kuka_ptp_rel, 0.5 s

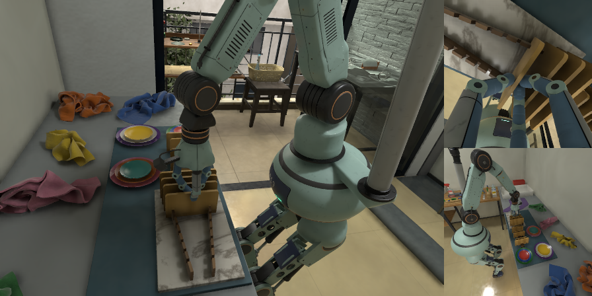R joints -18 14 124 -2 33 110, 352 130 100, 0 3 -100, -1 -100 -3, 6, tips 0 -14 147, 8 6 145, -6 6 146. Torso joints 243. Base. Camera 439 627 548, -24 -81 -53, -97 23 9

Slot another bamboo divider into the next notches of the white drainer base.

PTP_REL {A1 0.24, A2 -3.14, A3 -0.52, A4 0.25, A5 3.63, A6 -0.51}
GRIP(11.5)
SET_thumb({thumb_x 0.0, thumb_y -2.0, thumb_z 0.1})
SET_middle({middle_x -1.2, middle_y 1.4, middle_z 0.2})
